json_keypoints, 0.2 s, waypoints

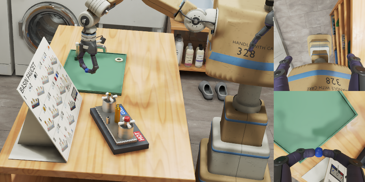R 172 -698 949, 0 -1 -100, 64 76 -1, 14, tips 0 -16 129, 0 14 130. L 284 -8 1186, 0 0 -100, 0 -100 0, 126, tips 0 75 146, 0 -74 147. Base. Camera 1830 -332 1810, -87 -8 -48, -13 99 8
{"right": {"points": [172.5, -697.1, 1068.8, 161.3, -710.7, 948.9, 183.0, -685.0, 948.7], "thumb": [0.0, -16.4, 129.4], "index": [0.0, 13.7, 130.3]}, "left": {"points": [283.8, -8.4, 1306.1, 283.7, -81.0, 1185.8, 283.6, 65.1, 1186.3], "thumb": [0.0, 74.6, 146.0], "index": [0.0, -74.0, 146.5]}, "base": [0.0, 0.0, 0.000]}

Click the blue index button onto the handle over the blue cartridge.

{"right": {"points": [215.6, -668.4, 1080.1, 209.5, -675.8, 960.1, 222.4, -660.5, 960.2], "thumb": [0.0, -9.5, 126.4], "index": [0.0, 3.8, 125.5]}, "left": {"points": [283.7, -8.2, 1306.2, 283.5, -81.0, 1186.0, 283.4, 65.1, 1186.4]}, "base": [-0.1, 0.0, 0.000]}
